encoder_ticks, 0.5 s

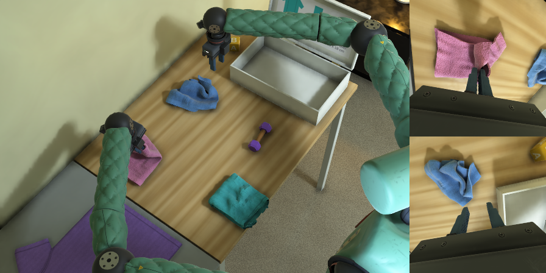R joints 84 44 -84 78 85 -91 30, 931 -349 162, 0 0 -100, 7 -100 0, 41. L joints 81 29 -89 77 92 -71 54, 934 69 79, 4 -28 -96, 14 -95 29, 5. Torso joints 645. Base. Camera 0 697 1670, 40 -42 -81, -75 -66 -4
3005,2551,1093,2937,3017,1018,2384,41,2969,2381,1036,2925,3100,1241,2666,5,645,0,0,2048

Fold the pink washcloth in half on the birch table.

3006,2551,1093,2938,3017,1017,2385,41,3002,2286,998,2864,3059,1164,2719,7,644,0,0,2048
